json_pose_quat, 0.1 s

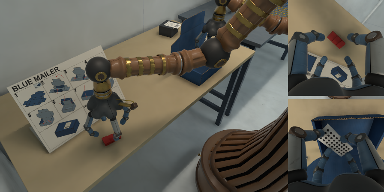R 467 -43 129, 4 -1 -100, 70 71 2, 97, tips 0 -58 178, 31 -1 178, 1 59 178, -31 -1 179. L 449 692 81, 0 0 -100, -98 21 0, 95, tips 0 58 179, 57 0 179, 0 -57 179, -57 0 179. Base. Camera -42 963 748, 53 -51 -68, -69 -72 -1
{"right": {"position": [0.467, -0.043, 0.129], "rotation": [0.019, 0.381, 0.924, 0.003], "gripper": 0.097, "thumb": [0.000, -0.058, 0.178], "index": [0.031, -0.001, 0.178], "middle": [0.001, 0.059, 0.178], "ring": [-0.031, -0.001, 0.179]}, "left": {"position": [0.449, 0.692, 0.081], "rotation": [0.000, 0.629, -0.778, 0.000], "gripper": 0.095, "thumb": [0.000, 0.058, 0.179], "index": [0.057, 0.000, 0.179], "middle": [0.000, -0.057, 0.179], "ring": [-0.057, 0.000, 0.179]}, "base": [0.000, 0.000, 0.000]}

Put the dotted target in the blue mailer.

{"right": {"position": [0.469, -0.033, 0.120], "rotation": [0.001, 0.364, 0.931, -0.001], "gripper": 0.083, "thumb": [0.000, -0.051, 0.176], "index": [0.015, 0.000, 0.170], "middle": [0.000, 0.044, 0.175], "ring": [-0.013, 0.000, 0.170]}, "left": {"thumb": [0.000, 0.058, 0.178], "index": [0.058, 0.000, 0.179], "ring": [-0.058, 0.000, 0.179]}}
